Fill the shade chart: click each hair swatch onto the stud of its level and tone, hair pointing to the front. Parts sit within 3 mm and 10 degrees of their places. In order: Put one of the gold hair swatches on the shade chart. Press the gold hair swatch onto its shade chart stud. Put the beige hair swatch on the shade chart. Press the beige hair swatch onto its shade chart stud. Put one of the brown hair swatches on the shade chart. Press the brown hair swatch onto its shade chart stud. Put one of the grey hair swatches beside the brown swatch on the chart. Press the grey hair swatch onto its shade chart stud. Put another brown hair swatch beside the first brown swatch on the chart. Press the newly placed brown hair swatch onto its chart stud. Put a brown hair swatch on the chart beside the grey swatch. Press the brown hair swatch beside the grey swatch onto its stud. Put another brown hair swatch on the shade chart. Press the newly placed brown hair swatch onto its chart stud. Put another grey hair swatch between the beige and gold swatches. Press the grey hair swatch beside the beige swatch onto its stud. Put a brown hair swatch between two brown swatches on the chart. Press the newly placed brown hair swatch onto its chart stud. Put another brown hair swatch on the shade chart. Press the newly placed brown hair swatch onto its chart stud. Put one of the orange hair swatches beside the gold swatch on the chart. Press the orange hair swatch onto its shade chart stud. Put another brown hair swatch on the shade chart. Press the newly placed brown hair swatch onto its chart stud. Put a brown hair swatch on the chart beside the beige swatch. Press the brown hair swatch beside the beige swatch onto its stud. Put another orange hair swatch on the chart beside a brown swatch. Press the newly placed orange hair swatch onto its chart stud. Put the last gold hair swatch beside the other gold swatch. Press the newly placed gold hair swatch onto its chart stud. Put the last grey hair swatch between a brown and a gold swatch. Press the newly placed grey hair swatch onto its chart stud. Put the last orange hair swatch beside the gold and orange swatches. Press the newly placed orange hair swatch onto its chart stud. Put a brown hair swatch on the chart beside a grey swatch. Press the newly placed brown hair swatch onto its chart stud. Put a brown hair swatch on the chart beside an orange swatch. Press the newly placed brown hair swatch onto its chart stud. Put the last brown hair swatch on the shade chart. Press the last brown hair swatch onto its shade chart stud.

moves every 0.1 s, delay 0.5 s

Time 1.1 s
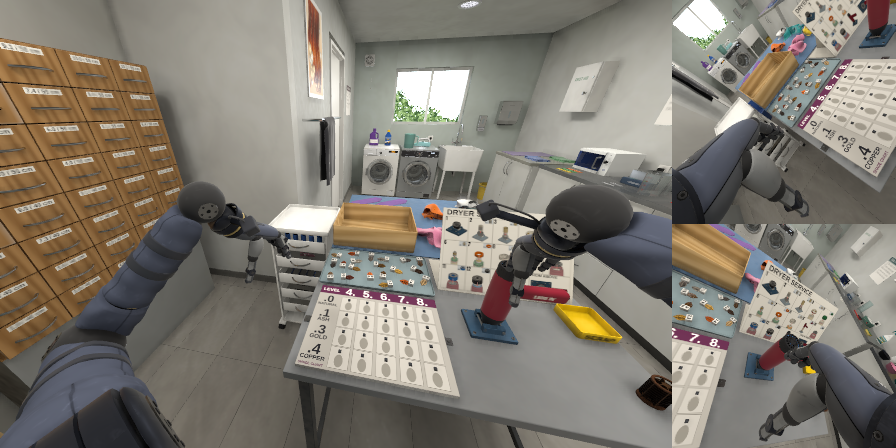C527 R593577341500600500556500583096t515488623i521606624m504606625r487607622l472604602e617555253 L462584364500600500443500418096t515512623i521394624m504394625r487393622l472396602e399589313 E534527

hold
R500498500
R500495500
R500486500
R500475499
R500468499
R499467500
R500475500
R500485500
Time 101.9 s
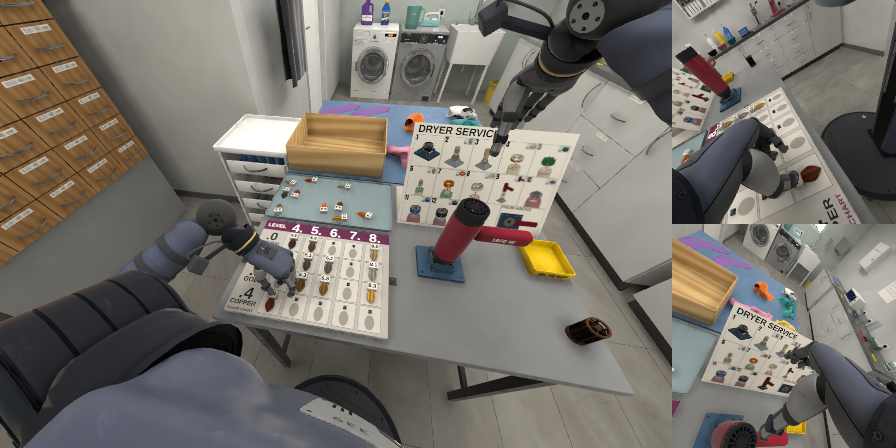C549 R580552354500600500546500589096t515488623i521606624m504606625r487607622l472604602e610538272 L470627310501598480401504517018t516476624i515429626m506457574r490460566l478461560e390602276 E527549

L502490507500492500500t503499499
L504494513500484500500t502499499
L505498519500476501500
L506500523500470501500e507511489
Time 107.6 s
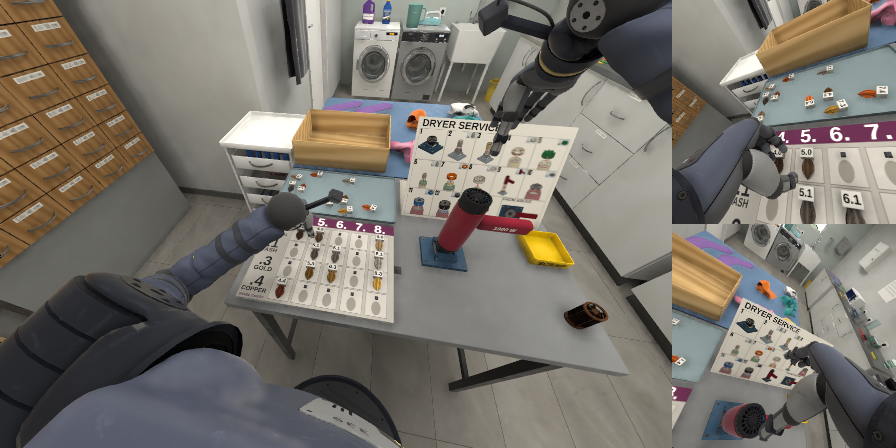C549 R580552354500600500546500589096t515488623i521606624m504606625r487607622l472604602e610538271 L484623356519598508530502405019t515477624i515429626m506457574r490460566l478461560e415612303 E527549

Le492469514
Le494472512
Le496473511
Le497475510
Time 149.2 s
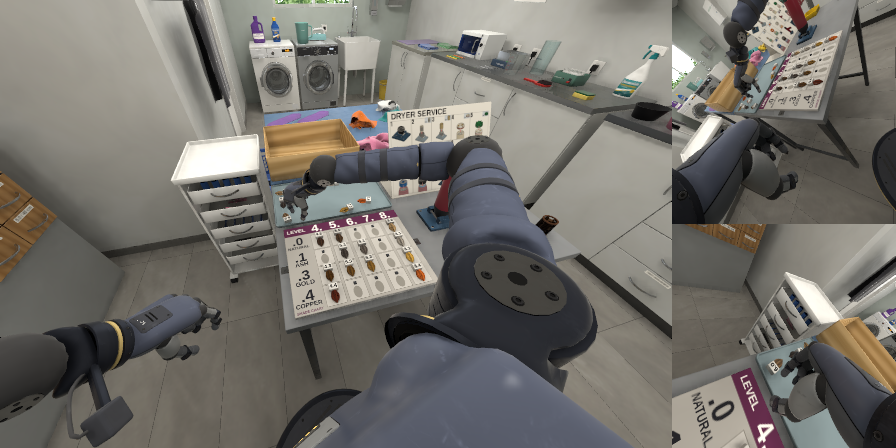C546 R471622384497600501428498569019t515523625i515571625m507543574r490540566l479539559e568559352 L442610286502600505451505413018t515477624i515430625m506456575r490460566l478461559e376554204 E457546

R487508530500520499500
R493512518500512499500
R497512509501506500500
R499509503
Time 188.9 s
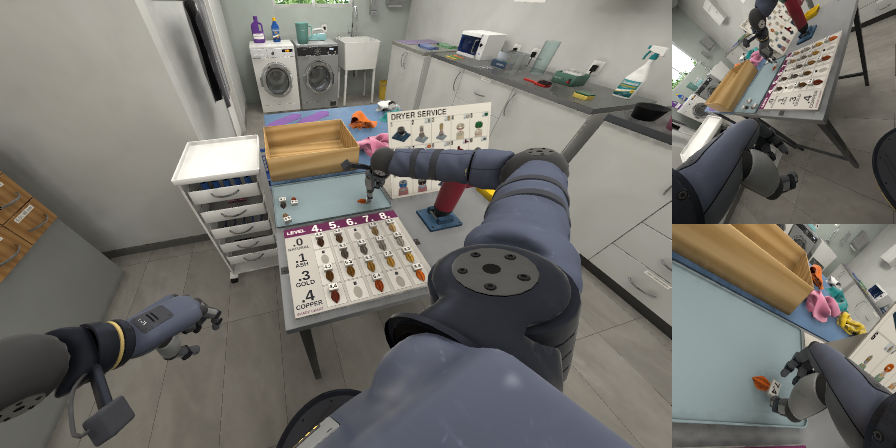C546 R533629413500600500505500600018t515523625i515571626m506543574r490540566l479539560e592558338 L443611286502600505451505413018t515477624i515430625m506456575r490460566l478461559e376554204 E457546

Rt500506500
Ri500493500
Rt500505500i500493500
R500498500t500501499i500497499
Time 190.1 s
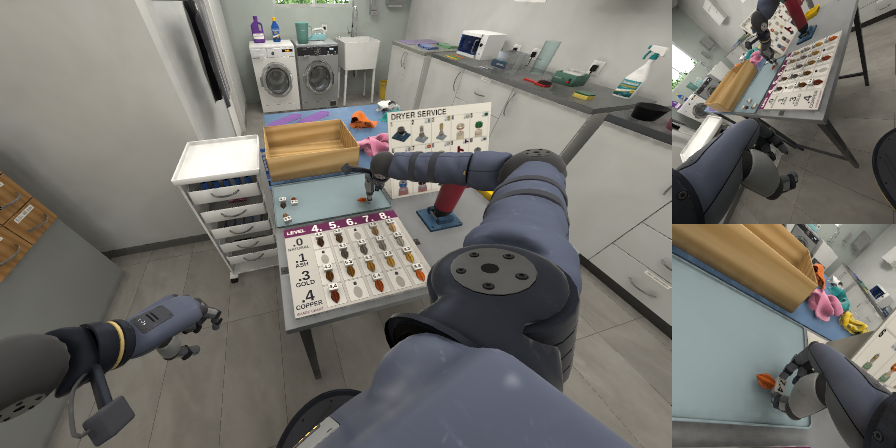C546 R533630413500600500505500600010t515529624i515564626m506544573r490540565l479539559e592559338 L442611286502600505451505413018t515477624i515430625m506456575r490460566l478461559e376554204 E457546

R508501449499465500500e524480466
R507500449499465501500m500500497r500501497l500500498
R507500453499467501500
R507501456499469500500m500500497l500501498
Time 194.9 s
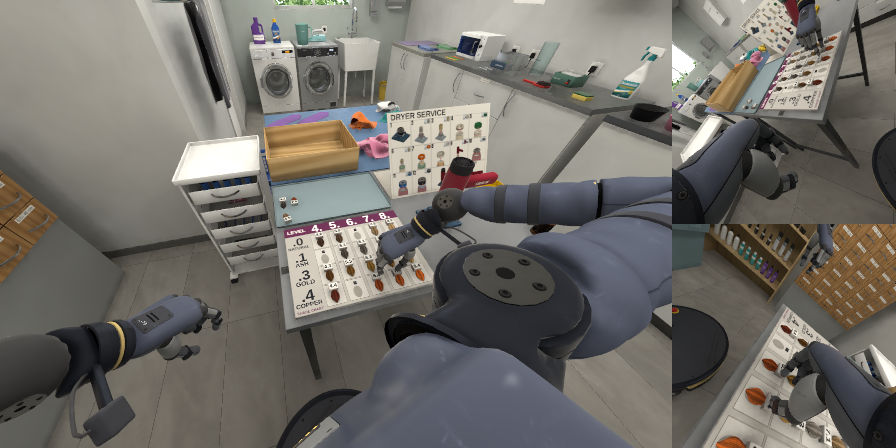C546 R539628334496600499403496475019t515523624i515571625m507543574r490540566l479539560e618545302 L443611287502600505451505413018t515477624i515430625m506456575r490460566l478461559e376554205 E457546

R500504500
R500501500
R500498500
R499494500
R499490500500502501500t500500499e502501493 L500500500
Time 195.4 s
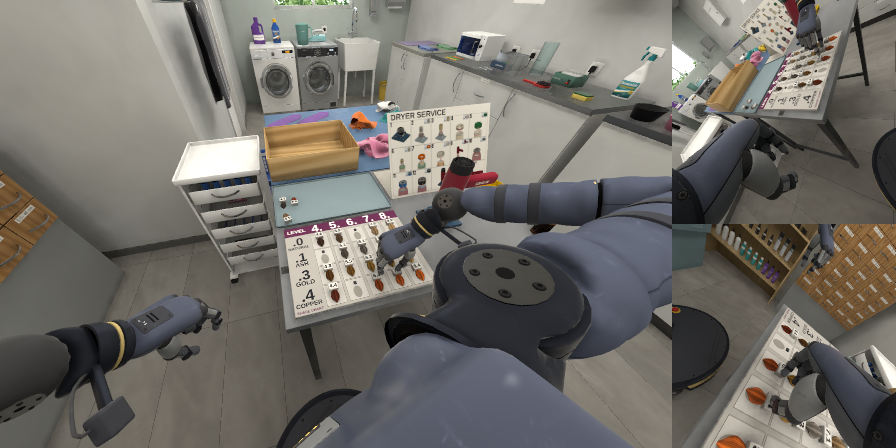C546 R539628334496600499403496474019t515523624i515571625m507543574r490540566l479539560e618544302 L442611287502600505451505413018t515477624i515430625m506456575r490460566l478461559e376554205 E457546

R497489502500505501500e501501494 L500500500
R493490505500509500500e501499496
R485494511500516500500t499499500e498494505
R480499514500522499500e495491512
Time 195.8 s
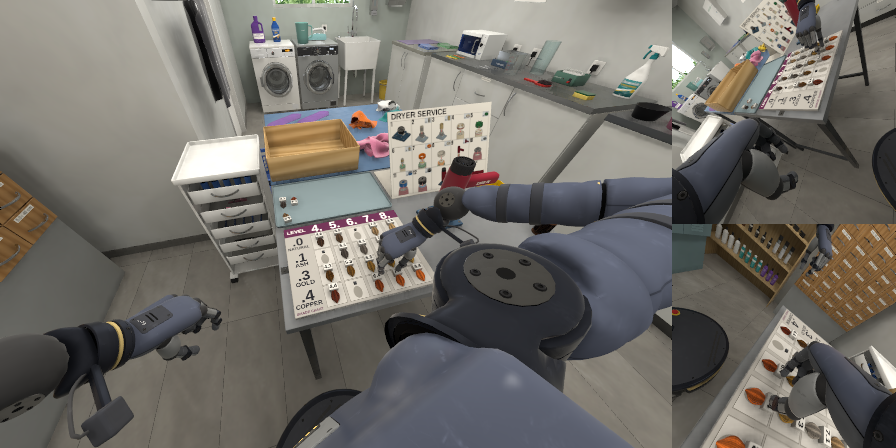C546 R539627333495600498404494474018t516524625i515571625m507543574r490540566l479539560e619544300 L442611286502600505451505413018t515477624i515430625m506456575r490460566l478461559e376554204 E457546

R480501514500522499500e493488516
R481500513501520500500e491486517
R483500512501519500500
R482500510500518500500
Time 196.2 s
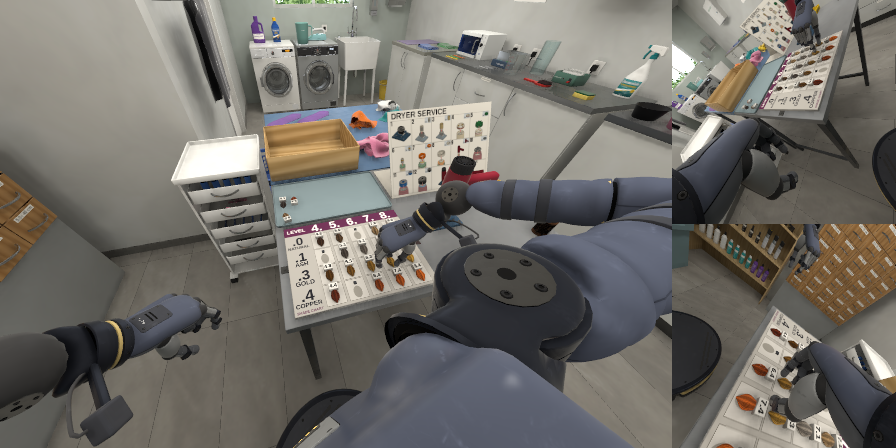C546 R537623335494600499402494482018t516524625i515571625m507543574r490540566l479539560e619544298 L442610286502600505451505413018t515477624i515430625m506456575r490460566l478461559e376553204 E457546

R482500510499518500500e495506515
R483500510499518500500e498520511
R484500512500519500500e498526511
R481500514500522499500e496529517
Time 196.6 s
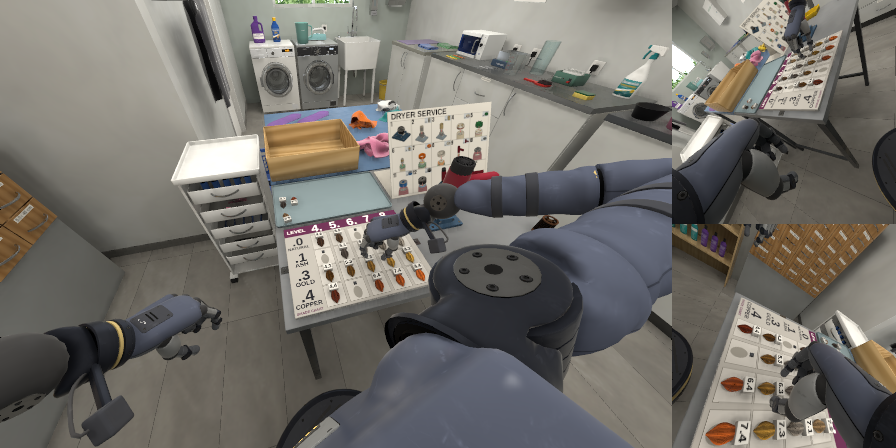C546 R528623341495600501402495517019t515523625i515571625m507543574r490540566l479539560e616539304 L442610286502600505451505413018t515477624i515430625m506456575r490460566l478461559e376553204 E457546

R475500518500528499500
R470500522500532499500
R468499523500535499500
R468499523500536499500
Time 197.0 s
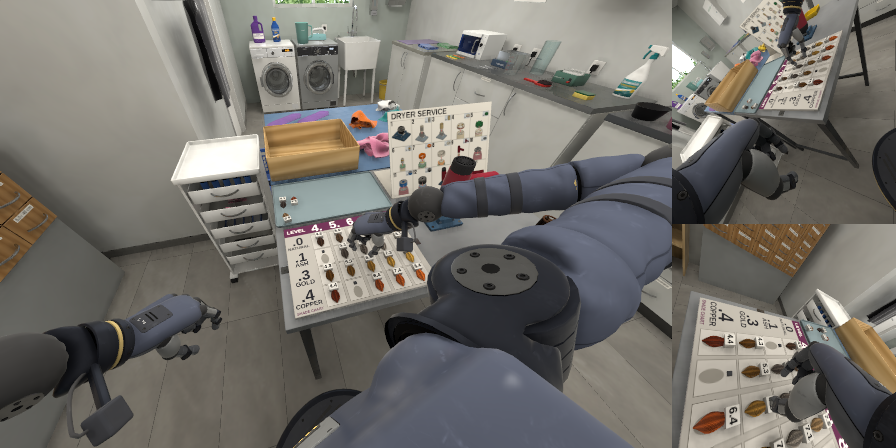C546 R521623346496600501409495542019t515523625i515571625m507543574r490540566l479539560e614541311 L443610286502600505451505413018t515477624i515430625m506456575r490460566l478461559e376553204 E457546

R468499523501536500500e442509551
R468500522500535500500e436506544
R468500523499535499500e433502538
R468502522499536499500e431505530
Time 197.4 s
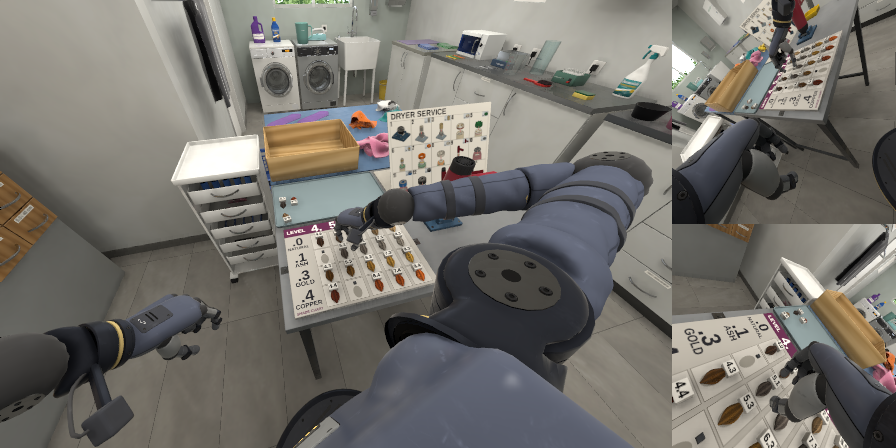C546 R511623353497600502430497571019t515523625i515571625m507543574r490540566l479539560e606552324 L442610286502600505451505413018t515477624i515430625m506456575r490460566l478461559e376554204 E457546

R467500522500536499500e433507522
R468501521499535500500e437505515
R468501521499535500500
R468499522499535500500
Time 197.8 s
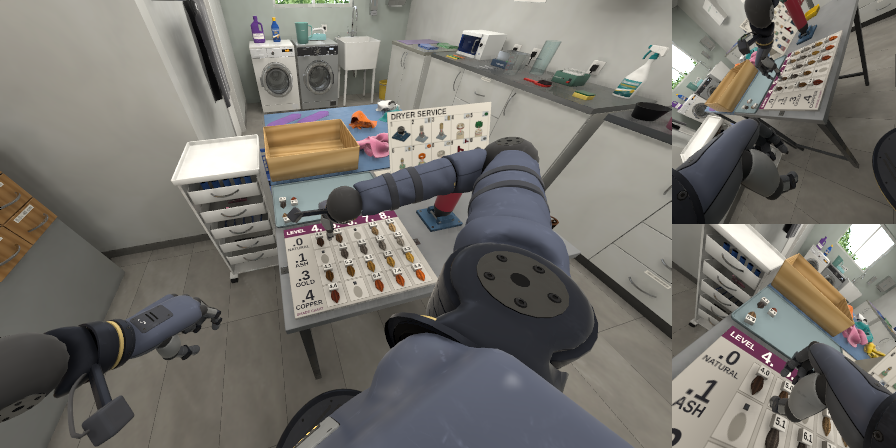C546 R495622364499600503483497598019t515523625i515571625m507543574r490540566l479539560e583557345 L442611286502600505451505413018t515477624i515430625m506456575r490460566l478461559e376554204 E457546

R468500522500534501500
R470501521500533501500
R474502519500530500500e448501492
R479505515500524500500e457496490
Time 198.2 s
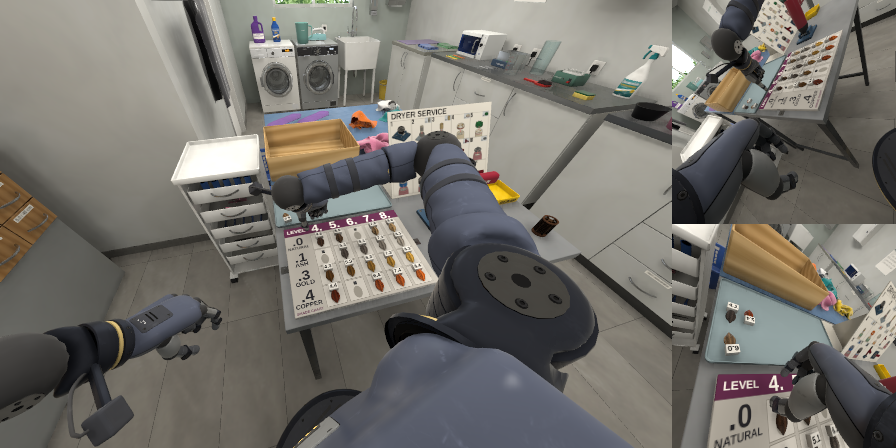C546 R483623373501600501530498595019t515523625i515571625m507543574r490540566l479539560e554558355 L442610286502600505451505413018t515477624i515430625m506456575r490460566l478461559e376554204 E457546

R486508511501516501500e469500492
R493511507500510501500
R498511504
R499507502
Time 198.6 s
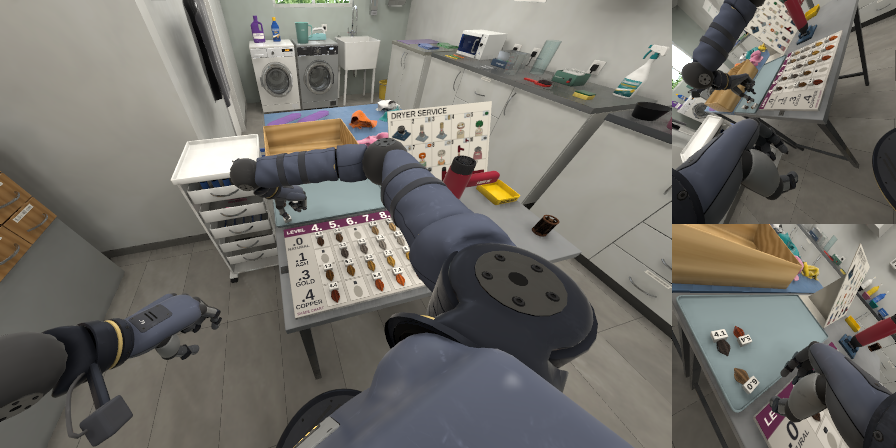C546 R467622383500600499577500563019t515523625i515571625m507543574r490540566l479539560e529562355 L442610286502600505451505413018t515477624i515430625m506456575r490460566l478461559e376553204 E457546

R500504500501500500500
hold
hold
hold
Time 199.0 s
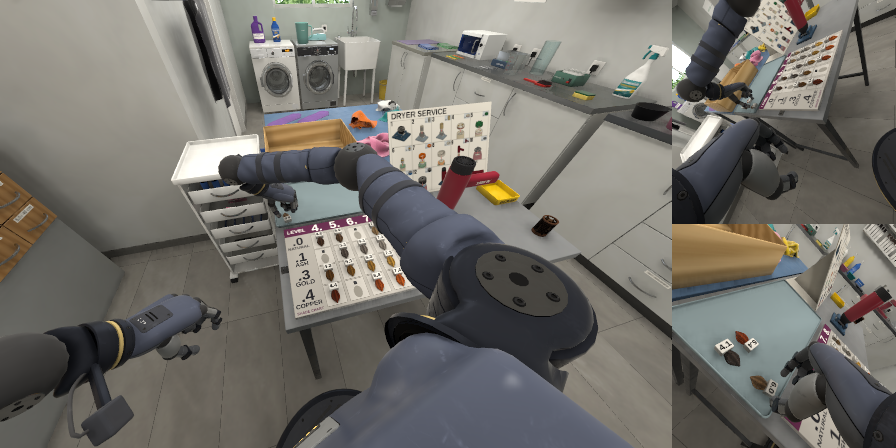C546 R462626387500600499589500545019t515523625i515571625m507543574r490540566l479539560e514562352 L443610286502600505451505413018t515477624i515430625m506456575r490460566l478461559e376553204 E457546

R501505501
R501510501
R500511500
R500509500
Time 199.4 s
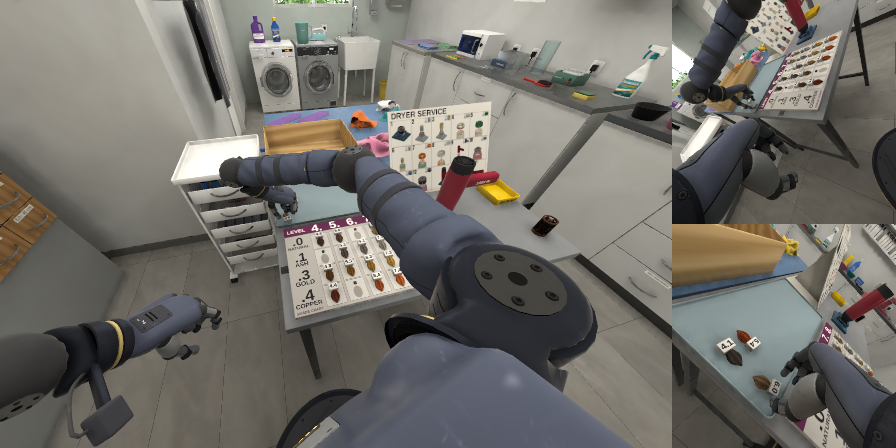C546 R462628387500600500590500544019t515523625i515571625m507543574r490540566l479539560e513564351 L442610286502600505451505413018t515477624i515430625m506456575r490460566l478461559e376553204 E457546

R500506500
R500502500500500499500t500506500i500496500
R500499500i500495500
Rt500507500i500495500
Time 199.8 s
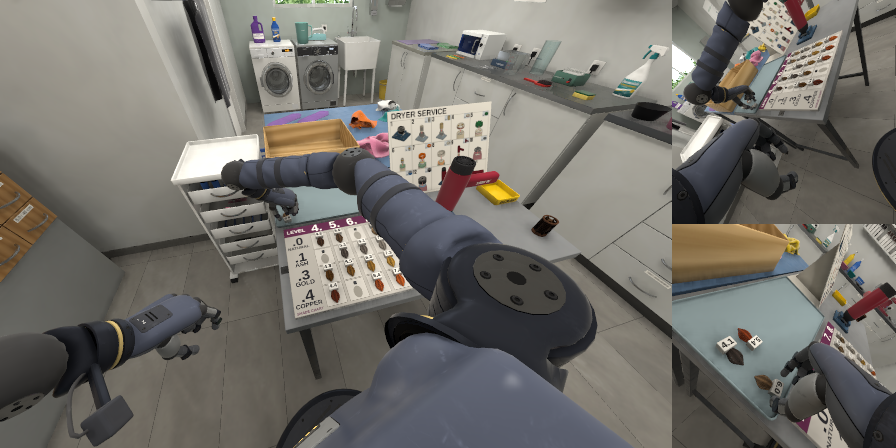C546 R462631388500600500590500544019t515523625i515571625m507543574r490540566l479539560e513565351 L442610286502600505451505413018t515477624i515430625m506456575r490460566l478461559e376553204 E457546

Rt500506500i500495500
R501498500t500505500i500495500
R501493500t500503499i500496499
R501488499500499500500t501507497i501492497m500500498r500500498l500500498
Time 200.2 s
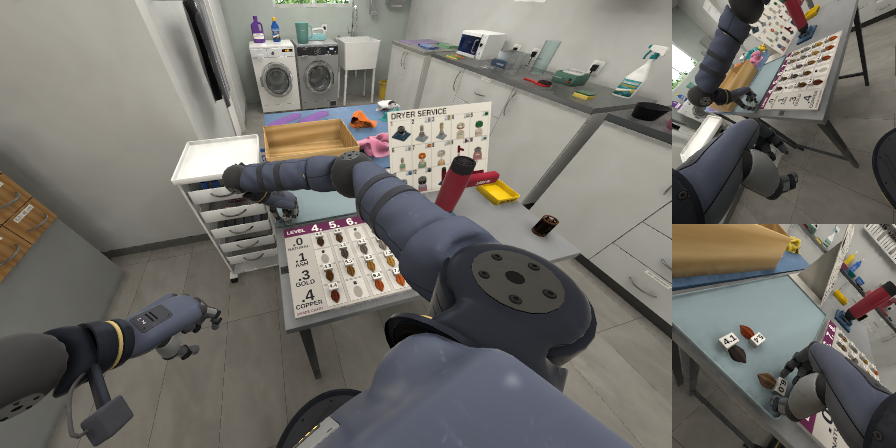C546 R462633388500600500590500545018t515524625i515570625m507543574r490540566l479539560e512566351 L442610286502600505451505413018t515477624i515430625m506456575r490460566l478461559e376553204 E457546

R502482499500495500500t501512496i502489496m500500497r500500497
R505479499500491500500l501500497
R511482498500484500500m500500497r500500497l501501497
R516489496500477500500m500500497r500500497e536486510
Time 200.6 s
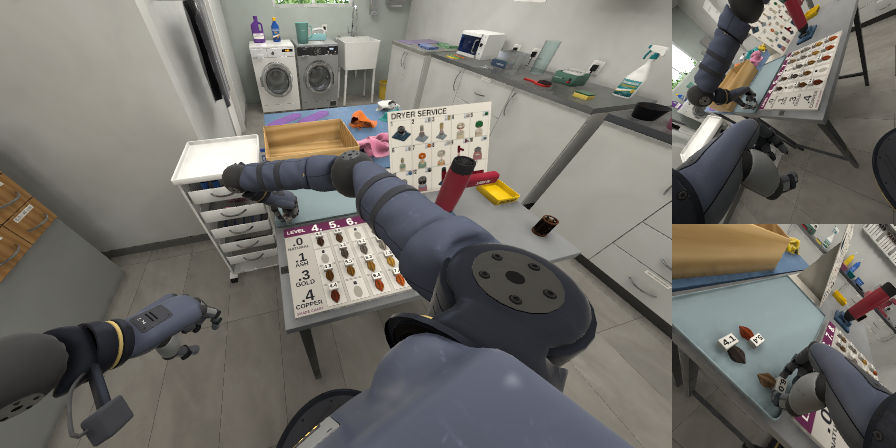C546 R462632388501600500590499545010t515530625i515566626m507543574r490540566l479539560e512566351 L442610286502600505451505413018t515477624i515430625m506456575r490460566l478461559e376553204 E457546

R521495495499471500500m500500497r500500497l500500498
R523499495499467500500m500500497r500500497l500500498
R523500495500466500500
R523500495500466500500m500500497r500501497l500501498
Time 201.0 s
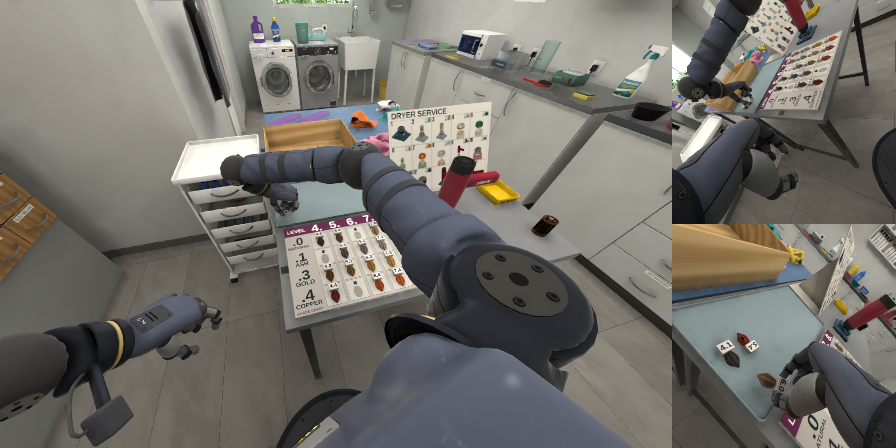C546 R464624387500600500585499553009t515530624i516565625m507543572r490540564l479539557e517562353 L443610286502600505451505413018t515477624i515430625m506456575r490460566l478461559e376553204 E457546

R523500495499465500500e554493496
R524500494499465500500m500500497l500501498e555493492
R524499494500466501500r499501498e554494488
R524500495500466501500
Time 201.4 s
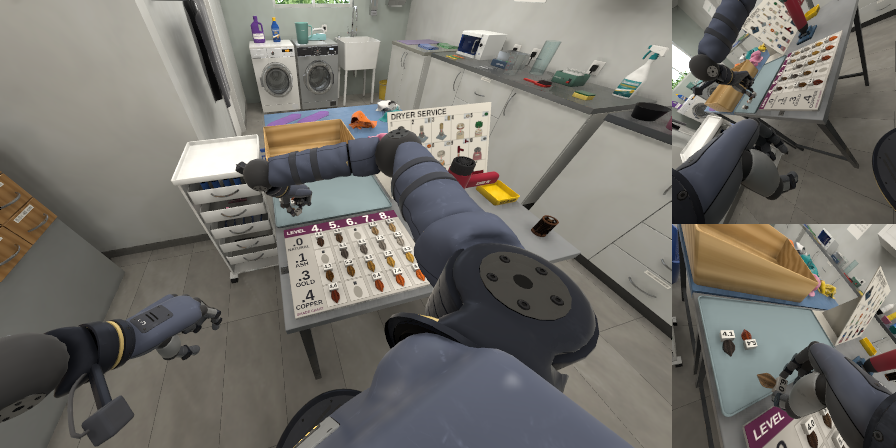C546 R473623385500600500552500585009t515530624i516565625m507543568r490540560l479540554e535558356 L442611286502600505451505413018t515477624i515430625m506456575r490460566l478461559e376554204 E457546

R524500495500465500500m500501499l500501499
R524500495500465500500m500501499r500502499
R523500495499465500500
R523500495499465500500
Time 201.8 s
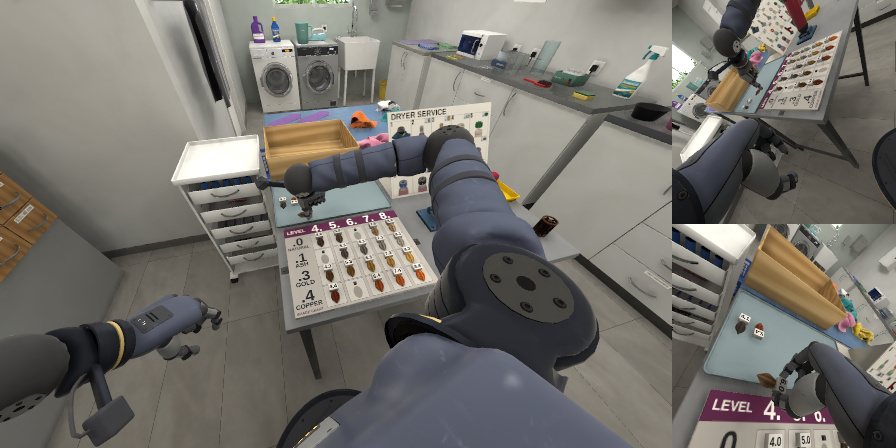C546 R483623383501600500502500600009t515530624i516565625m507543565r490541558l479541552e558555355 L442611286502600505451505413018t515477624i515430625m506456575r490460566l478461559e376554204 E457546

R522500495500467500500
R521500495500469500500
R521500496500469500500
R520500497500470500500
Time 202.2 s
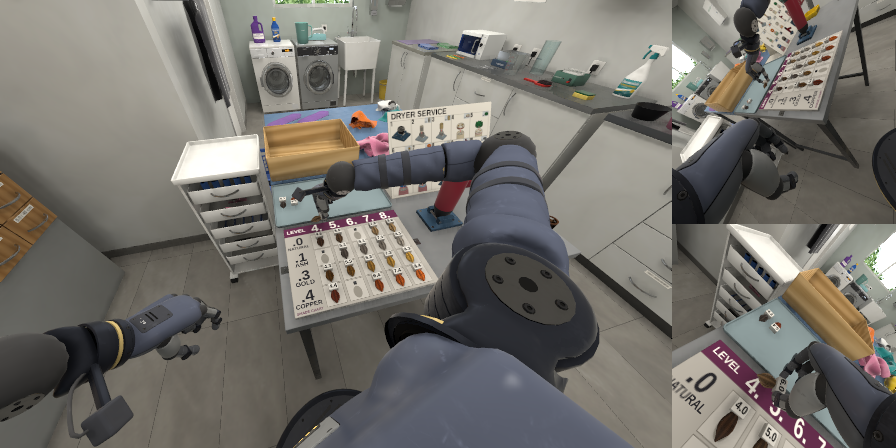C546 R494622381500600500451500587009t515530624i516565625m507544563r490542556l478542551e581554346 L442610286502600505451505413018t515477624i515430625m506456575r490460566l478461559e376554204 E457546

R520500497500470500500
R521500495500468500500
R521500494500468501500
R519501495500470501500
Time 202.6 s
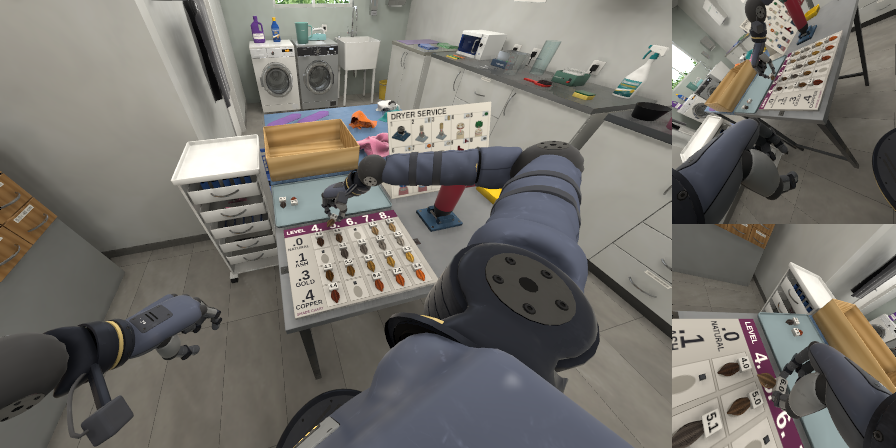C546 R503623378501600500416501554009t515530624i516565625m507544563r490543556l478542551e594554337 L442610286502600505451505413018t515477624i515430625m506456575r490460566l478461559e376554204 E457546

R515504496500474500500
R510509497500482500500
R507512499499489500500
R504511499
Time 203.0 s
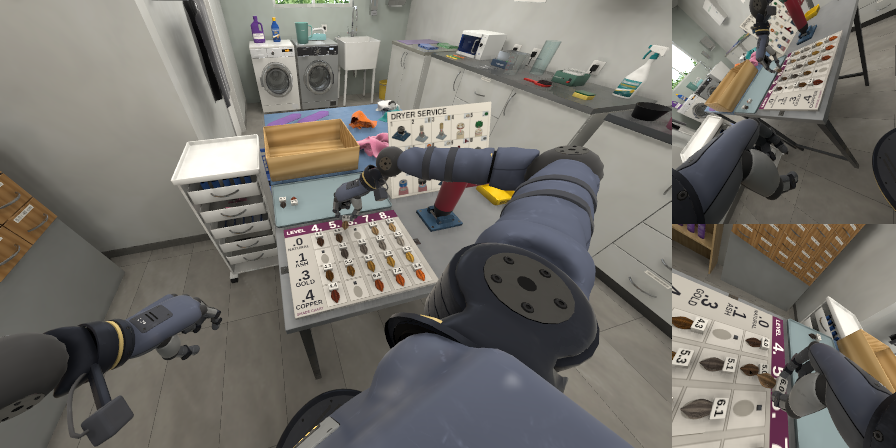C546 R511623377501600500401501516009t515530624i516565625m507544563r490543556l478542551e599554333 L442610286502600505451505413018t515477624i515430625m506456575r490460566l478461559e376554204 E457546

R501508499500498499500
R500504500
hold
hold
